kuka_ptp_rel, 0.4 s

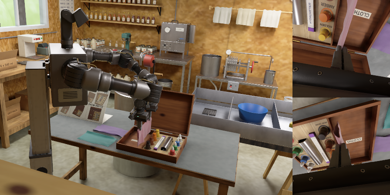R joints 77 9 -101 95 -67 -21 122, 483 -13 161, 13 16 -98, -77 64 0, 2. L joints 88 4 -122 69 -62 4 28, 594 121 162, 7 9 -99, -77 64 0, 2. Torso joints 904. Base. Camera -58 -1533 924, 33 89 -32, 94 -33 6

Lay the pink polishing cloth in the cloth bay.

R: PTP_REL {A1 -1.67, A2 0.27, A3 -0.90, A4 -2.63, A5 2.04, A6 -0.82, A7 -3.23}
R: GRIP(0.9)
L: PTP_REL {A1 -2.29, A2 -1.74, A3 -0.95, A4 -4.35, A5 1.47, A6 -0.03, A7 -1.69}
L: GRIP(0.9)
